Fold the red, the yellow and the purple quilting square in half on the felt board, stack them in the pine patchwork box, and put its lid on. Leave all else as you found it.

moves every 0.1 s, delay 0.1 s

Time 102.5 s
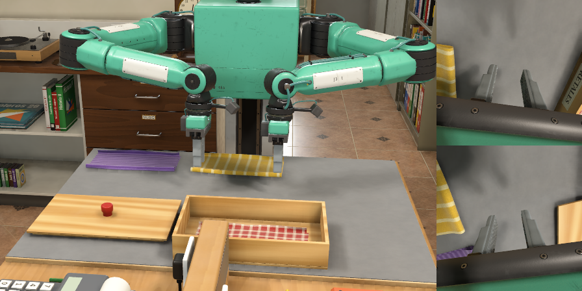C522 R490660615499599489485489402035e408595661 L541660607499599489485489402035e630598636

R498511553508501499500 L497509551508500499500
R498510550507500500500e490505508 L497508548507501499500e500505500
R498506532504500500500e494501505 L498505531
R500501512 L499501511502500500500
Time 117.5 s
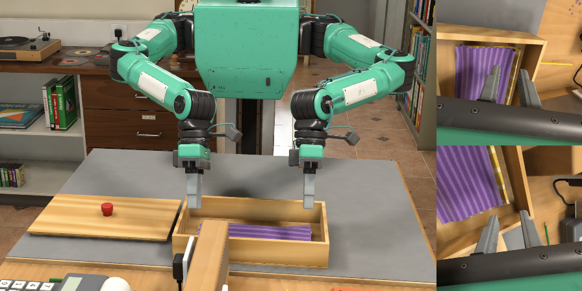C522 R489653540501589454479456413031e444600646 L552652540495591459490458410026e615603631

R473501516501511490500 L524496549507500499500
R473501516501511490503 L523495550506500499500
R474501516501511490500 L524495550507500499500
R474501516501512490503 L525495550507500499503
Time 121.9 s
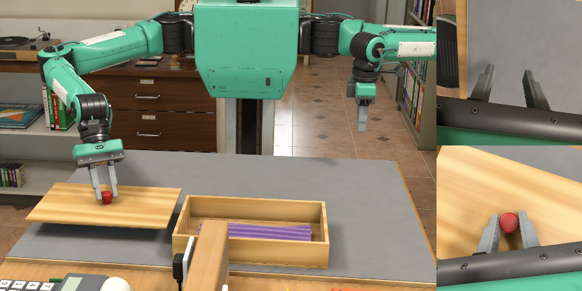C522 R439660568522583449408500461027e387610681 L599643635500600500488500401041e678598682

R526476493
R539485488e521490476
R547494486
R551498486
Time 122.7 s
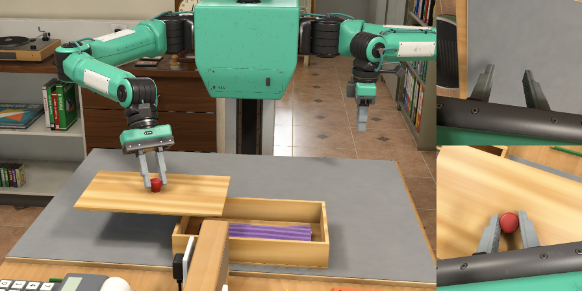C522 R471650558522583449408500461027e406605663 L599643635500600500488500401041e678598682

R549498486
R550498487
R550498487
R549497486
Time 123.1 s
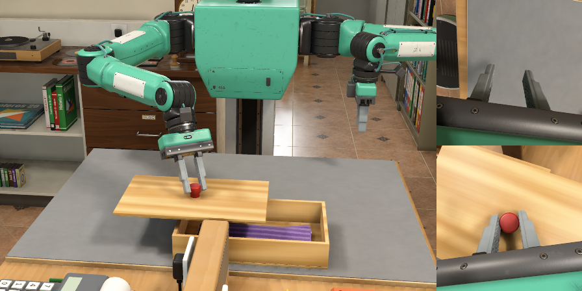C522 R494650551522583449408500461027e424605653 L599643635500600500488500401041e678598682

R549497486
R549498486
R545498487
R527498493
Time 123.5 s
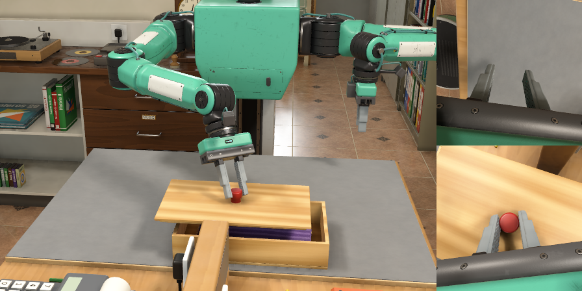C522 R516650544522583449408500461027e445604646 L599643635500600500488500401041e678598682

R508497499
hold
R497498502
hold
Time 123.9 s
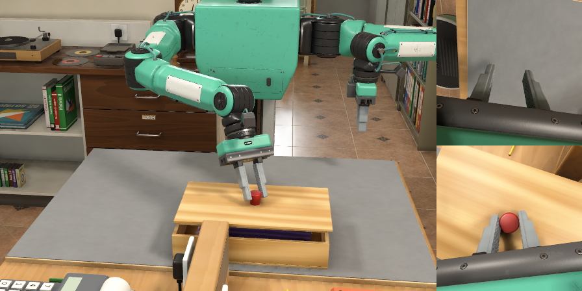C522 R523650542522583449408500461027e454604644 L599643635500600500488500401041e678598682

hold
R499502502
R497505502500499500500
R497507502
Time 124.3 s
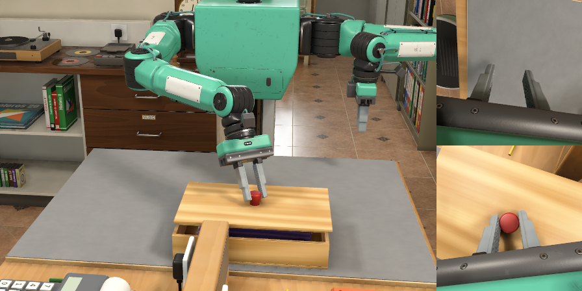C522 R523650542522583449408500460027e453605644 L599643635500600500488500401041e678598682

R497507502
R498507502
R499506502
R499506502
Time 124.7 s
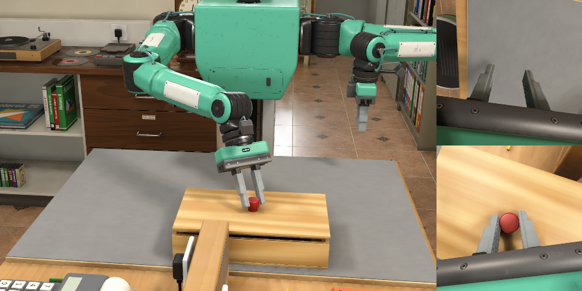C522 R522654542522583449408500460027e453607645 L599643635500600500488500401041e678598682

R499505502
R499503502
hold
hold
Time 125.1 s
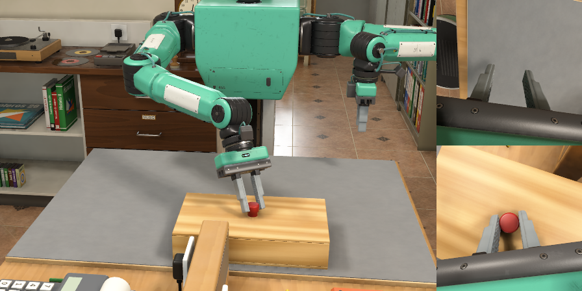C522 R522657542522583449408500460027e453608645 L599643635500600500488500401041e678598682

R500499502500500500508
hold
R500499502500500500523
hold
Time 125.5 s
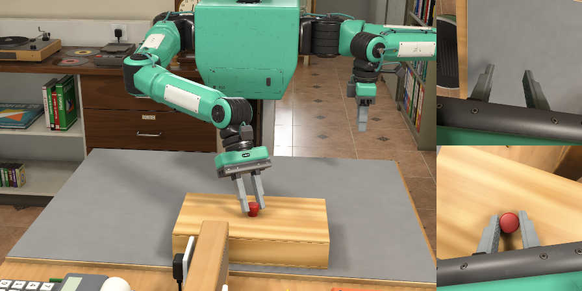C522 R522657542522583449408500460037e453608645 L599643635500600500488500401041e678598682

R499498501
hold
R498486502
R498465503
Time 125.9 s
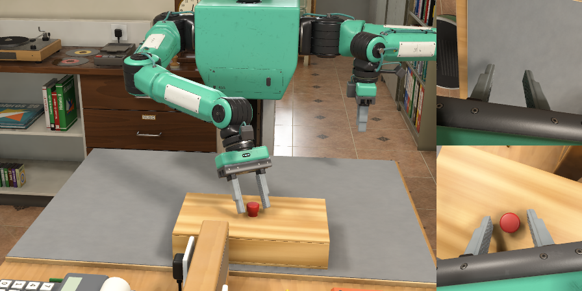C522 R522656543522583449408500460050e453608645 L599643635500600500488500401041e678598682

R495452510
R491453521
R485462532e464478508
R481471540e458482511
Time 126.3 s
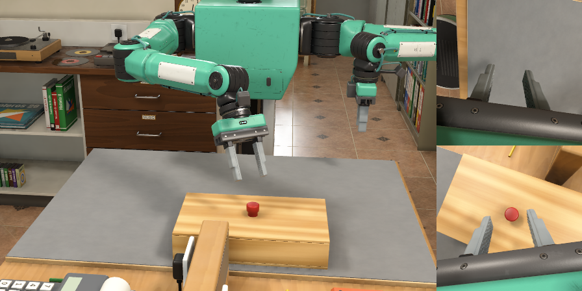C522 R520638549522583449408500460050e447599645 L599643635500600500488500401041e678598682

R480477544e457487514
R480480546e460490515
R485483536e471493512
R492492518e487497506
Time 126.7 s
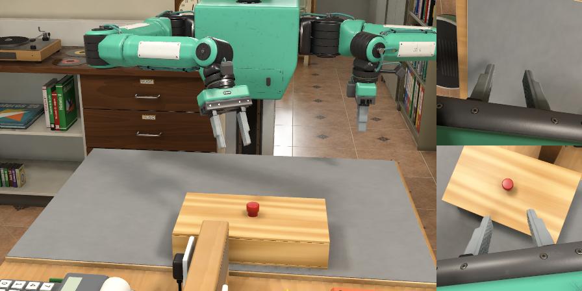C522 R511628567522583448408499460050e427592651 L599643635500600500488500401041e678598682

hold
hold
R500500501
hold
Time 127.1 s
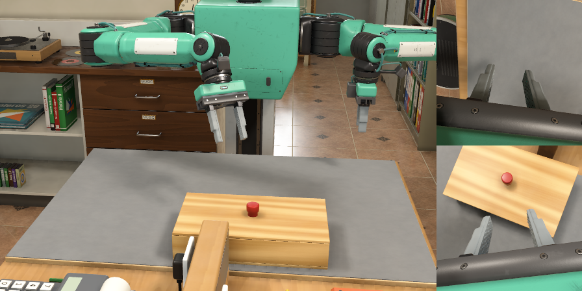C522 R511627569522583449408500460050e424591653 L599644634500600500488500401041e678598682

hold
hold
hold
hold
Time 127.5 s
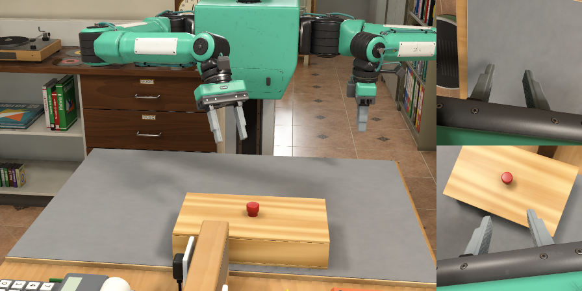C522 R511627569522583449408500460050e424591653 L599643635500600500488500401041e678598682

hold
hold
hold
hold
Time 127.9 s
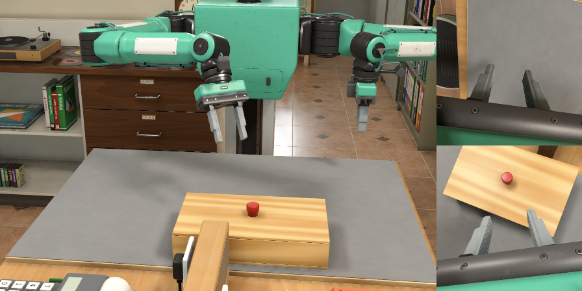C522 R511627569522583449408500460050e424591653 L599643635500600500488500401041e678598682

done
